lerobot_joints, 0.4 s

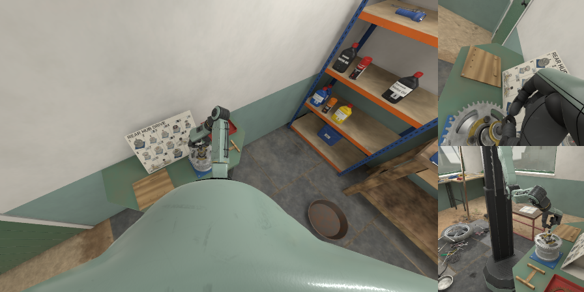R joints 4 23 87 40 -110 -83, 577 83 229, -1 0 -100, -5 100 0, 7, tips 22 37 129, 24 72 131, 8 54 76, -13 51 68. Torso joints 827. Base. Head -3 58. Camera 100 -4 992, 53 -3 -85, -5 -100 0
{"j1.pos": 4.3, "j2.pos": 22.5, "j3.pos": 87.0, "j4.pos": 39.5, "j5.pos": -110.0, "j6.pos": -83.3, "grip.pos": 6, "thumb_x.pos": 22.4, "thumb_y.pos": 36.9, "thumb_z.pos": 129.1, "index_x.pos": 24.2, "index_y.pos": 72.2, "index_z.pos": 130.9, "middle_x.pos": 8.1, "middle_y.pos": 54.0, "middle_z.pos": 76.0, "ring_x.pos": -13.4, "ring_y.pos": 51.3, "ring_z.pos": 67.6, "t1.pos": 826.6, "forward.pos": 0.0, "left.pos": 0.0, "turn_left.pos": 0.0, "pan.pos": -3.1, "tilt.pos": 58.1}

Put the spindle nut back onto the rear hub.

{"j1.pos": 4.5, "j2.pos": 23.1, "j3.pos": 84.3, "j4.pos": 39.1, "j5.pos": -109.1, "j6.pos": -85.6, "grip.pos": 0, "thumb_x.pos": 22.8, "thumb_y.pos": 47.0, "thumb_z.pos": 124.8, "index_x.pos": 25.8, "index_y.pos": 63.3, "index_z.pos": 126.1, "middle_x.pos": 8.1, "middle_y.pos": 53.7, "middle_z.pos": 76.2, "ring_x.pos": -13.3, "ring_y.pos": 51.4, "ring_z.pos": 67.5, "t1.pos": 826.6, "forward.pos": 0.0, "left.pos": 0.0, "turn_left.pos": 0.0, "pan.pos": -3.1, "tilt.pos": 58.0}
